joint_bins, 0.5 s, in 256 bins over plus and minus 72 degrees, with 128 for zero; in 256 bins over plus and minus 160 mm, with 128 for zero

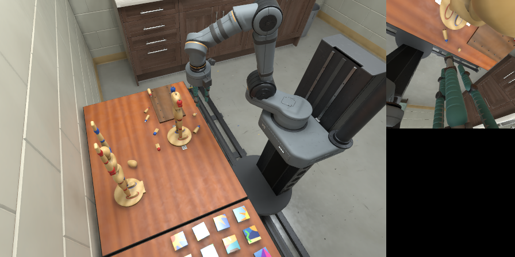R joints 56 -34 4 120 -26 70 -110, 368 -249 196, -10 -6 -99, 95 -32 -8, 42. Torso joints 691. Base. Camera 668 411 920, -23 -56 -79, -93 37 0

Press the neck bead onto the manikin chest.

144 128 163 132 140 82 81 83 128 128 128 128
